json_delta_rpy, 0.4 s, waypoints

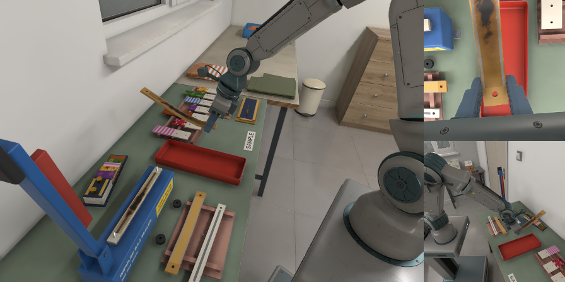R 569 -7 188, 30 16 -94, 44 -90 -1, 30. Base. Camera 179 515 609, 47 -65 -59, -78 -62 7

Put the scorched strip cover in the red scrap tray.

{"arm": {"position": {"x": -46.2, "y": -20.2, "z": -99.5}, "rotation": {"roll": -0.4, "pitch": -0.3, "yaw": -2.0}, "grip": 0.24}}
